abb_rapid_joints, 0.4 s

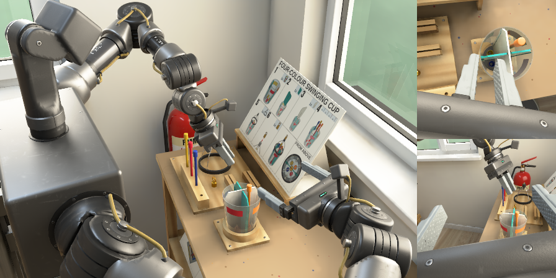R joints 56 51 -43 110 -43 42 -120, 474 -138 367, -14 99 -7, 98 15 14, 110. L joints 110 38 -112 130 -58 -20 -31, 513 181 222, 45 -24 -86, -47 -88 0, 20. Torso joints 827. Base. Camera 0 -780 947, 36 77 -52, 90 -43 -2
T_ROB_R: MoveAbsJ [56.1,51.0,-43.0,109.6,-43.1,42.5,-119.7], vmax, fine, tool0;
T_ROB_R: g_MoveTo 110.0;
T_ROB_L: MoveAbsJ [110.3,38.4,-111.8,129.9,-58.0,-20.5,-30.8], vmax, fine, tool0;
T_ROB_L: g_MoveTo 20.5;
Set_torso [827.0];
Set_base [0.0,0.0,0.0];

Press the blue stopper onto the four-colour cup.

T_ROB_R: MoveAbsJ [56.2,51.0,-43.0,109.5,-43.1,42.5,-119.6], vmax, fine, tool0;
T_ROB_L: MoveAbsJ [111.8,59.9,-113.3,133.3,-55.2,-14.1,-53.9], vmax, fine, tool0;
Set_torso [826.1];
